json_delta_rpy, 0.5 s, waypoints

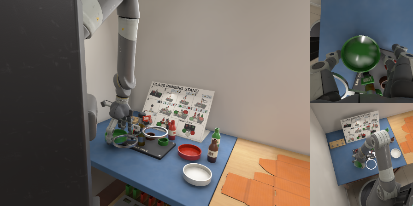R 404 -192 66, 10 13 -99, 84 -54 1, 106, tips 0 -68 176, 30 95 176, 0 62 178, -30 94 177. Base. Camera -484 -129 499, 92 -26 -29, -26 -96 5

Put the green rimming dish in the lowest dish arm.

{"arm": {"position": {"x": 0.1, "y": -0.1, "z": 6.2}, "rotation": {"roll": -0.1, "pitch": -0.1, "yaw": -0.3}, "grip": 0.73, "thumb": {"thumb_x": 0.0, "thumb_y": -2.9, "thumb_z": 0.0}, "middle": {"middle_x": 0.0, "middle_y": 2.8, "middle_z": 0.1}, "ring": {"ring_x": 0.0, "ring_y": 0.8, "ring_z": -0.2}}, "base": {"forward": -0.1, "left": 0.0, "turn_left": 0.0}}
